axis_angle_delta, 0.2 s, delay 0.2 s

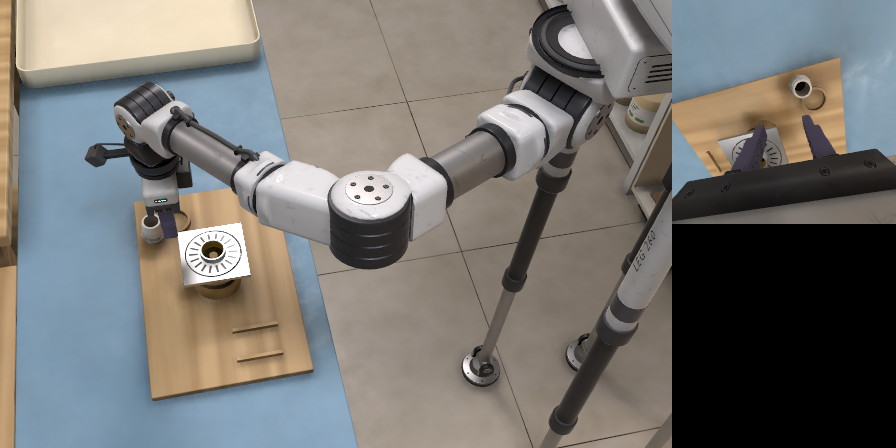R 793 -76 114, 0 0 -100, 0 -100 0, 50. Base. Camera 705 744 1156, -12 -59 -80, -98 18 2

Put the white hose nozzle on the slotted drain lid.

position: 3.6 -3.8 -3.0; rotation: 0.27 -0.95 -0.15 0.3
